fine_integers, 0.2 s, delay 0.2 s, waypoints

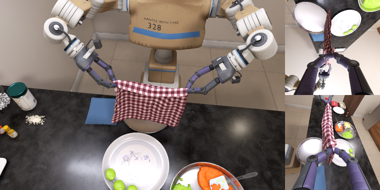R 590 -173 325, 22 72 -66, 97 -13 18, 0, tips 0 -6 147, 0 8 148. L 589 90 329, 19 -71 -68, 98 19 7, 0, tips 0 8 148, 0 -8 148. Camera 1024 -19 867, -58 -7 -81, -11 99 0
58953,-17263,32464,-18431,-17541,-10017,0,0,-577,14741,0,836,14837,58874,9016,32900,15579,18301,-5931,0,0,815,14756,0,-781,14794

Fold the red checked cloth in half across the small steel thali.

59138,-17384,32848,-18494,-17594,-10108,29,0,2430,12806,0,-3404,11819,59023,9060,32787,15570,18278,-5962,81,0,-912,13937,0,1459,13657
